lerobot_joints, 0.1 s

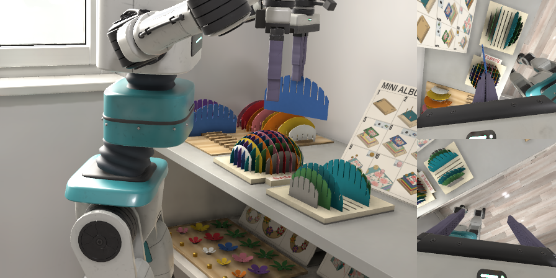R joints 116 52 -84 122 119 -103 74, 329 -200 326, 0 0 -100, 0 -100 0, 128. L joints 100 56 -76 115 104 -108 33, 389 248 285, 0 1 -100, -48 -88 -1, 1. Torso joints 387. Base. Camera 334 -1607 573, -9 96 -25, 99 11 4
{"right_j1.pos": 116.4, "right_j2.pos": 52.1, "right_j3.pos": -83.9, "right_j4.pos": 122.1, "right_j5.pos": 118.7, "right_j6.pos": -103.4, "right_j7.pos": 74.3, "right_grip.pos": 100, "left_j1.pos": 99.9, "left_j2.pos": 56.1, "left_j3.pos": -76.2, "left_j4.pos": 114.6, "left_j5.pos": 104.4, "left_j6.pos": -107.6, "left_j7.pos": 32.8, "left_grip.pos": 1, "t1.pos": 387.4, "forward.pos": 0.0, "left.pos": 0.0, "turn_left.pos": 0.0}

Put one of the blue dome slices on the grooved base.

{"right_j1.pos": 116.5, "right_j2.pos": 52.2, "right_j3.pos": -83.8, "right_j4.pos": 122.0, "right_j5.pos": 118.8, "right_j6.pos": -103.5, "right_j7.pos": 74.3, "right_grip.pos": 100, "left_j1.pos": 98.6, "left_j2.pos": 47.5, "left_j3.pos": -78.0, "left_j4.pos": 109.4, "left_j5.pos": 101.4, "left_j6.pos": -104.8, "left_j7.pos": 27.7, "left_grip.pos": 0, "t1.pos": 386.7, "forward.pos": 0.0, "left.pos": 0.0, "turn_left.pos": 0.0}
